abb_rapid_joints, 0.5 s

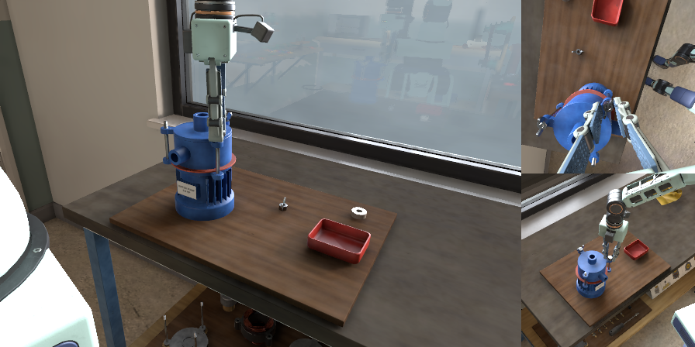R joints 9 39 52 105 -38 54 -74, 448 235 215, 1 0 -100, -72 -70 -1, 24. Torso joints 438. Base. Camera 58 -273 423, 64 64 -42, 72 -69 4
MoveAbsJ [9.3,39.3,51.6,105.4,-38.1,54.0,-74.5], vmax, fine, tool0;
g_MoveTo 23.6;
Set_torso [437.9];
Set_base [0.0,0.0,0.0];

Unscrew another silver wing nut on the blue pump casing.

MoveAbsJ [17.1,48.0,65.3,105.3,-50.3,61.2,-134.2], vmax, fine, tool0;
g_MoveTo 23.4;
Set_base [0.1,0.0,0.0];
